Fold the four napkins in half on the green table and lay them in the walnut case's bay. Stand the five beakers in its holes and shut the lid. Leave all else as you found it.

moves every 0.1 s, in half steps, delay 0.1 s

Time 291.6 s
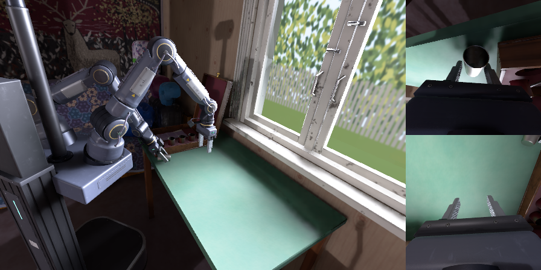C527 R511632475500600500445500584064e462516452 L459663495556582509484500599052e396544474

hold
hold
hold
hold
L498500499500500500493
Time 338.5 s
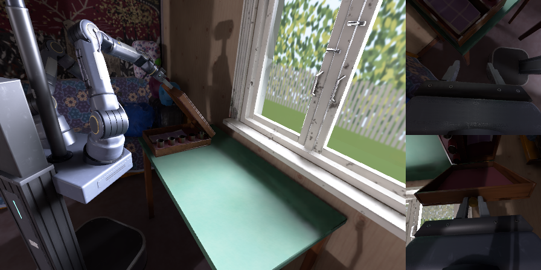C527 R457573552563569536451500587022e389508463 L380635558554582480466500406064e305532533

R493502493499500502500
R483508489498500503500
R477516484497500505500
R472518484497500508500
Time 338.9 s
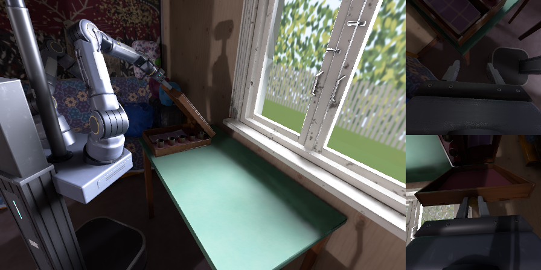C527 R456575551563570535451500587022e389508462 L380636558554582480466500406064e305532533

R468524480497500508500
R466528479496500509500
R463532477494498508500
R461536476493498510500
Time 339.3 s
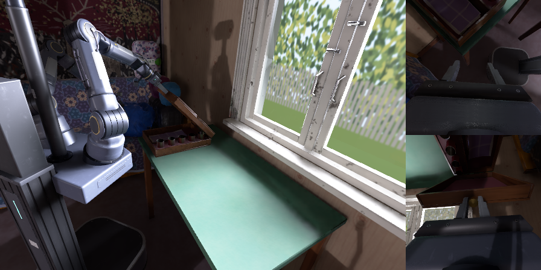C527 R449581547559574533451500587022e387508460 L380635558554582480466500406064e305532533

R459542475493500510500
R458544473495502511500
R458550473495500511500
R458552473494500513500
